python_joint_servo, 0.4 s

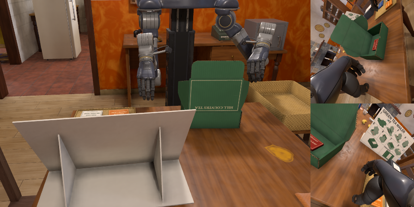R joints -2 20 13 120 1 -102 -7, 455 -241 862, 0 0 -100, 100 -6 0, 74, tips 15 2 124, 21 91 125, 4 91 125, -12 92 122, -27 91 109. L joints 66 43 -56 117 60 -89 -32, 456 234 911, 26 10 -96, -63 77 -9, 30, tips 15 -24 124, 21 -69 125, 4 -70 125, -13 -70 121, -27 -72 109. Torso joints 499. Base. Camera 1495 -330 1304, -90 10 -43, 11 99 0
right.servo_j([-0.039, 0.346, 0.221, 2.089, 0.010, -1.784, -0.125])
right.gripper.move(0.074)
right.move_thumb(0.015, 0.002, 0.124)
right.move_index(0.021, 0.091, 0.125)
right.move_middle(0.004, 0.091, 0.125)
right.move_ring(-0.012, 0.092, 0.122)
right.move_little(-0.027, 0.091, 0.109)
left.servo_j([1.149, 0.758, -0.972, 2.039, 1.042, -1.551, -0.558])
left.gripper.move(0.030)
left.move_thumb(0.015, -0.024, 0.124)
left.move_index(0.021, -0.069, 0.125)
left.move_middle(0.004, -0.070, 0.125)
left.move_ring(-0.013, -0.070, 0.121)
left.move_little(-0.027, -0.072, 0.109)
torso.move(0.499)
base.move(0.000, 0.000, 0.000)

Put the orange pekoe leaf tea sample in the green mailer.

right.servo_j([0.192, 0.398, 0.370, 1.952, 0.198, -1.760, -0.483])
right.move_little(-0.028, 0.092, 0.108)
left.move_index(0.021, -0.070, 0.125)
